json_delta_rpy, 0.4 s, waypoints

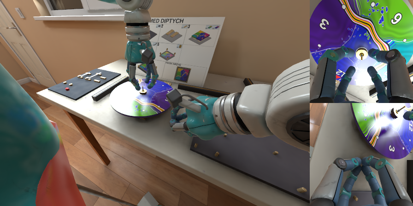R 318 140 896, 12 69 -72, 99 -16 1, 5, tips 0 -9 123, 9 0 123, 0 9 123, -9 0 123. L 343 296 940, 1 0 -100, -97 -24 -1, 37, tips 0 25 123, 26 0 123, 0 -25 123, -25 0 123. Base. Head 42 39. Camera 140 57 1106, 58 52 -63, 67 -74 0

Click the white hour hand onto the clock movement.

{"right": {"position": {"x": 0.0, "y": 0.2, "z": 0.1}, "thumb": {"thumb_x": 0.0, "thumb_y": 0.0, "thumb_z": -0.1}, "index": {"index_x": 0.0, "index_y": 0.0, "index_z": 0.2}, "middle": {"middle_x": 0.0, "middle_y": -0.5, "middle_z": -0.2}, "ring": {"ring_x": 0.6, "ring_y": 0.0, "ring_z": -0.2}}, "left": {"position": {"x": 0.0, "y": 0.0, "z": -0.1}, "grip": 1.00, "thumb": {"thumb_x": 0.0, "thumb_y": 45.1, "thumb_z": 0.1}, "index": {"index_x": 64.5, "index_y": 0.0, "index_z": -10.0}, "middle": {"middle_x": 0.0, "middle_y": -47.1, "middle_z": 0.2}, "ring": {"ring_x": -64.9, "ring_y": 0.0, "ring_z": -9.8}}, "base": {"forward": -0.5, "left": 0.1, "turn_left": 0.0}, "head": {"pan": -0.2, "tilt": 0.0}}
